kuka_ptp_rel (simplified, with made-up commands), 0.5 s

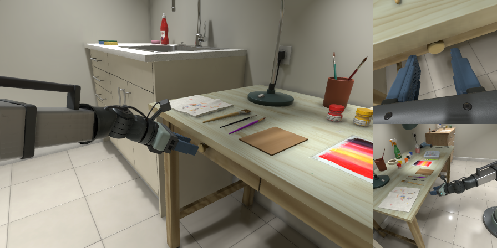R joints 60 73 112 101 -65 -39 -98, 360 -777 39, -16 -86 -48, -98 18 0, 44. Camera -124 -437 345, 77 -52 -37, -56 -83 1

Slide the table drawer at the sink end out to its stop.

PTP_REL {A1 1.59, A2 -0.95, A3 13.8, A4 13.9, A5 -2.86, A6 1.31, A7 2.52}
